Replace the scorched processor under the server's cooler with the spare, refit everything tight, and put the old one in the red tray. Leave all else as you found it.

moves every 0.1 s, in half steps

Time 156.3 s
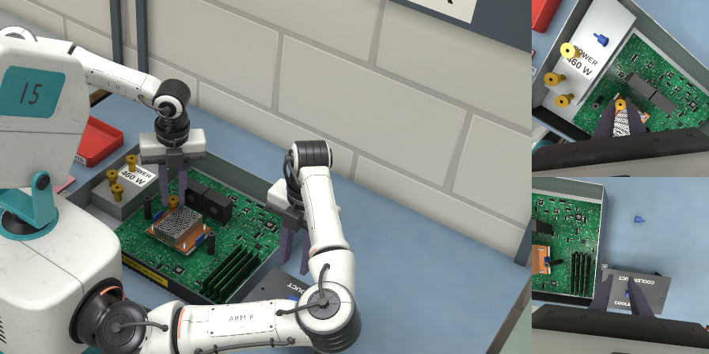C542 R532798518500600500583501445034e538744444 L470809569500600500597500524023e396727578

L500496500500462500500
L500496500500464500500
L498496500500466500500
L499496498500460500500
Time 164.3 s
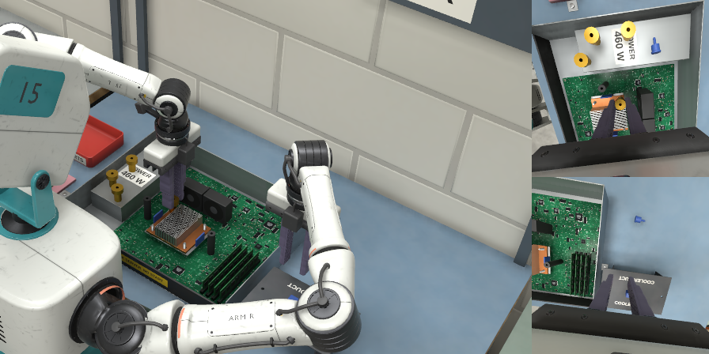C542 R532797518500600500583501445034e538744444 L470809569500600500554500584023e397722574

L500500498500510500500
L500502498500548500500
L500502498500588500500
L500502502500606500500
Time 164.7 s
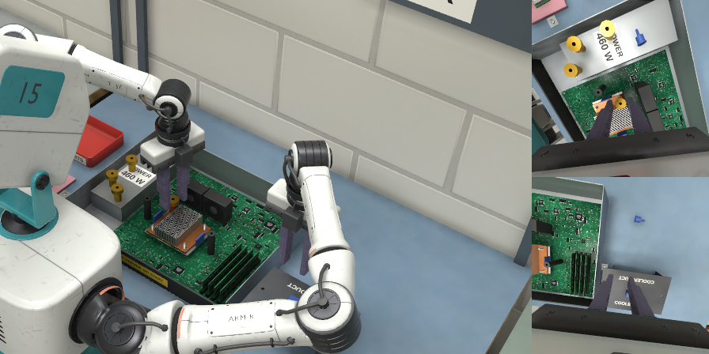C542 R532797518500600500583501444034e538744444 L470809569500600500580500560034e397724577

L500500502500608500500
L498500500502608500500e498520514
L500500500502608500500
L500500500500608500500
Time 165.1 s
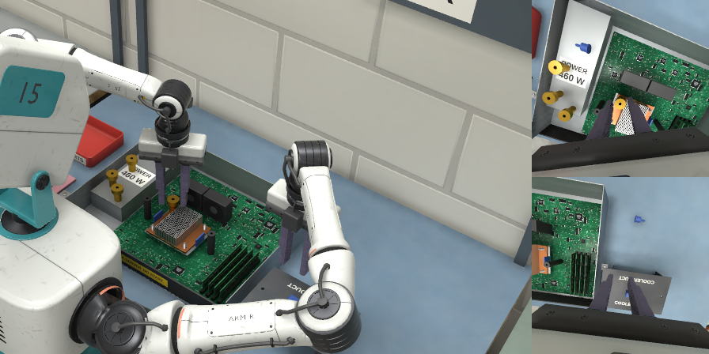C542 R532797518500600500583501445034e538744444 L470809569500600501598500481034e396730580

L500502502500608502500
L500502500500608500500
L500500500500608500500
L500500502500608500500e500516508
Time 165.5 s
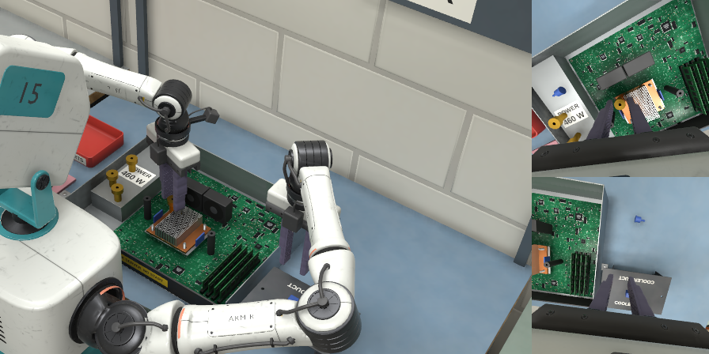C542 R532797518500600500583501445034e538744444 L470809569500600500552500415034e396735584

L500500500500608500500
L500500500500608500500
L500500500500608502500
L500500500500608500500
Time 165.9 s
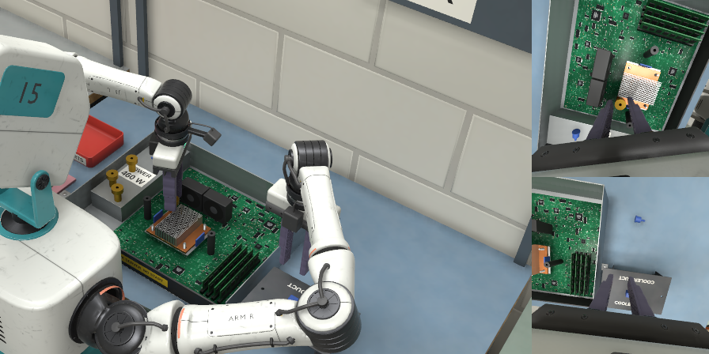C542 R532797518500600500583501445034e538744444 L470809569500600500472500404034e396740585

L500500498500608500500
L500500500500608500500
L500500500500608500500e501510502
L500500500500608500500
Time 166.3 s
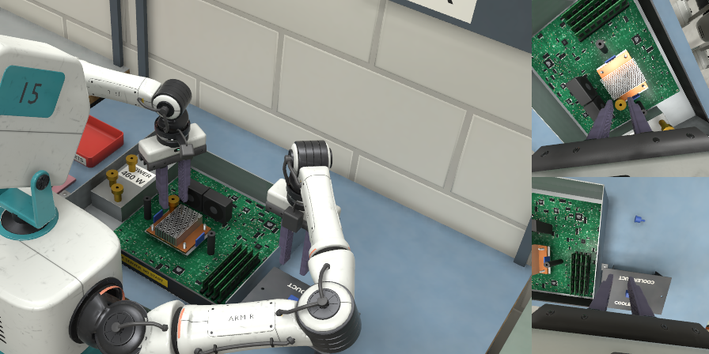C542 R532798518500600500583501444034e538744444 L470809569500600500410500456034e396743587

L500500500500608500500
L500500500502608500500
L500500500502608500500
L500500500500608502500
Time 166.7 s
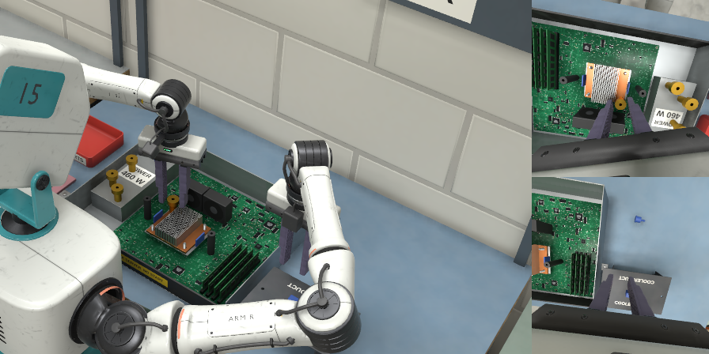C542 R532797518500600500583501445034e538744444 L470809569501600501407500537034e397747588

L500500500500608502500
L500502500500608500500e500506502
L500500500500600500500
L500500500500562500500
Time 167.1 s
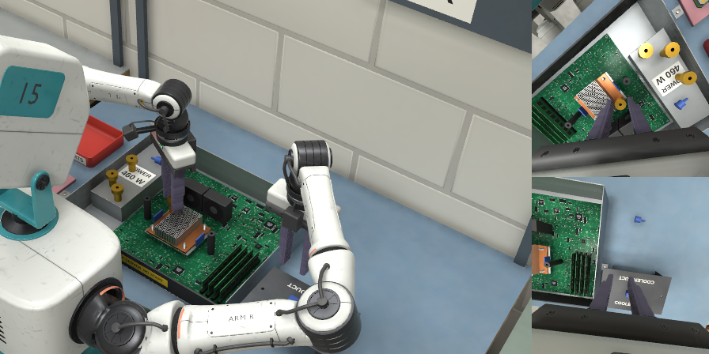C542 R532797518500600500583501445034e538744444 L470809569500600500462500593034e397749588

hold
hold
hold
L500500500500500500466
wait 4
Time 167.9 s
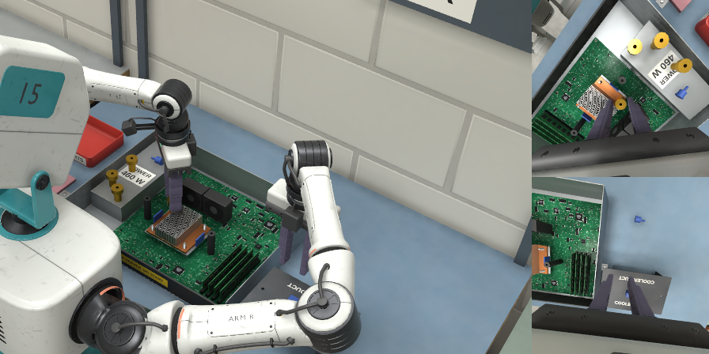C542 R532797518500600500583501445034e538744444 L470809569500600500471500596034e397750588

hold
hold
hold
L500500500500500500500
hold
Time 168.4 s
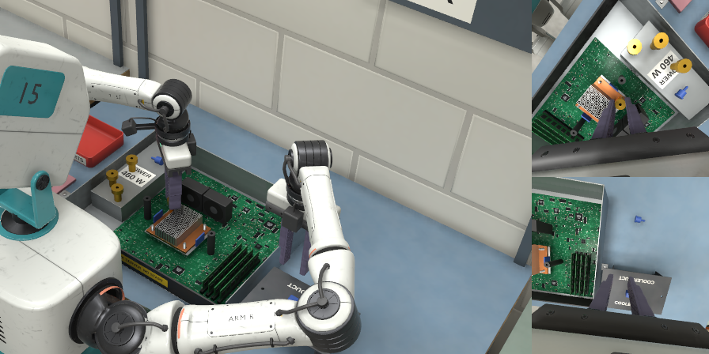C542 R532797518500600500583501445034e538744444 L470809569500600500471500596023e397750588

L500498500500476500500
L500498500500430500500
L500496500500400500500
L500496498500394500500
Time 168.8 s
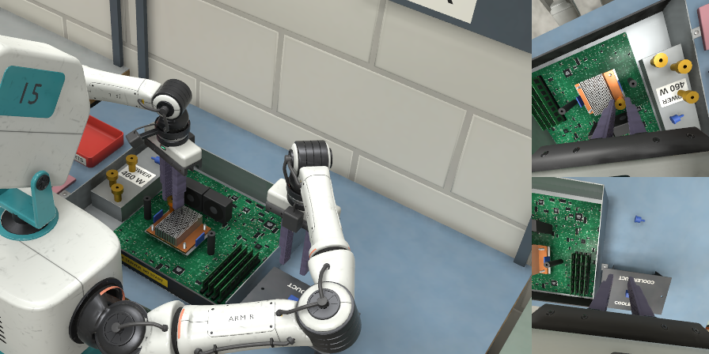C542 R532797518500600500583501445034e538744444 L470809569500600500425500566023e397748588

L500494498500392500500
L500494498500392500500e497480495
L500494498500392500500
L500494498500392498500
